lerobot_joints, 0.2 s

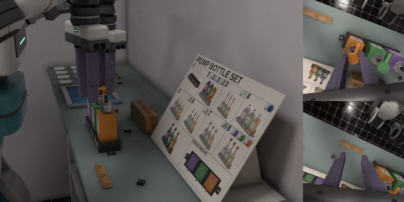R joints 134 60 -106 126 -60 96 40, 321 -240 228, 0 0 -100, -42 91 0, 37. L joints 110 4 -91 92 -70 90 124, 373 -56 187, 0 0 -100, -60 80 0, 27. Torso joints 327. Base. Camera 307 -1091 509, 18 93 -33, 98 -18 2
{"right_j1.pos": 134.3, "right_j2.pos": 60.3, "right_j3.pos": -106.3, "right_j4.pos": 126.3, "right_j5.pos": -59.6, "right_j6.pos": 95.8, "right_j7.pos": 39.7, "right_grip.pos": 29, "left_j1.pos": 110.4, "left_j2.pos": 4.2, "left_j3.pos": -91.0, "left_j4.pos": 91.9, "left_j5.pos": -69.7, "left_j6.pos": 89.8, "left_j7.pos": 124.1, "left_grip.pos": 21, "t1.pos": 326.8, "forward.pos": 0.0, "left.pos": 0.0, "turn_left.pos": 0.0}

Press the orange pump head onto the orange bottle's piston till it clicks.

{"right_j1.pos": 134.3, "right_j2.pos": 60.2, "right_j3.pos": -106.3, "right_j4.pos": 126.2, "right_j5.pos": -59.6, "right_j6.pos": 95.8, "right_j7.pos": 39.7, "right_grip.pos": 29, "left_j1.pos": 111.1, "left_j2.pos": 4.1, "left_j3.pos": -90.3, "left_j4.pos": 91.3, "left_j5.pos": -68.9, "left_j6.pos": 90.6, "left_j7.pos": 123.8, "left_grip.pos": 12, "t1.pos": 327.3, "forward.pos": -0.3, "left.pos": 0.1, "turn_left.pos": 0.0}
